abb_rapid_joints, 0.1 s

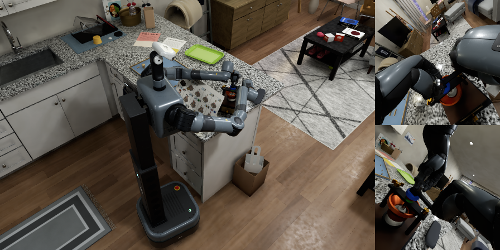R joints 61 27 -60 72 91 -18 -27, 710 109 211, 29 49 -82, 42 71 57, 0, tips 17 37 123, 24 48 123, 6 57 125, -14 43 56. L joints 47 36 -44 94 22 -95 79, 667 172 224, 0 -1 -100, -84 -54 1, 19, tips 17 -29 123, 25 -62 125, 6 -66 125, -13 -40 66. Torso joints 840. Base. Camera -353 -1154 1494, 31 63 -71, 89 -46 -2
T_ROB_R: MoveAbsJ [60.8,27.1,-59.9,71.8,90.9,-18.1,-27.2], vmax, fine, tool0;
T_ROB_R: g_MoveTo 0.0;
T_ROB_R: Set_thumb [17.3,36.9,123.0];
T_ROB_R: Set_index [23.6,48.3,123.0];
T_ROB_R: Set_middle [5.6,56.5,124.8];
T_ROB_R: Set_ring [-13.5,42.6,56.4];
T_ROB_L: MoveAbsJ [47.2,36.3,-43.7,93.8,22.4,-95.2,78.6], vmax, fine, tool0;
T_ROB_L: g_MoveTo 18.8;
T_ROB_L: Set_thumb [17.3,-29.0,123.0];
T_ROB_L: Set_index [24.9,-62.5,124.5];
T_ROB_L: Set_middle [5.6,-66.1,124.7];
T_ROB_L: Set_ring [-13.1,-40.2,66.4];
Set_torso [839.7];
Set_base [0.0,0.0,0.0];

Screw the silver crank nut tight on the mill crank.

T_ROB_R: MoveAbsJ [60.7,27.0,-60.0,71.6,90.8,-17.8,-27.3], vmax, fine, tool0;
T_ROB_R: Set_thumb [17.4,46.3,119.8];
T_ROB_R: Set_index [23.6,46.2,121.6];
T_ROB_R: Set_middle [5.6,44.1,117.7];
T_ROB_R: Set_ring [-13.4,42.6,56.3];
T_ROB_L: MoveAbsJ [44.8,40.6,-42.6,97.5,26.6,-86.6,66.3], vmax, fine, tool0;
T_ROB_L: g_MoveTo 0.1;
T_ROB_L: Set_thumb [18.3,-47.0,117.0];
T_ROB_L: Set_index [23.9,-54.5,121.5];
T_ROB_L: Set_middle [5.6,-57.1,120.7];
T_ROB_L: Set_ring [-13.1,-40.0,63.3];
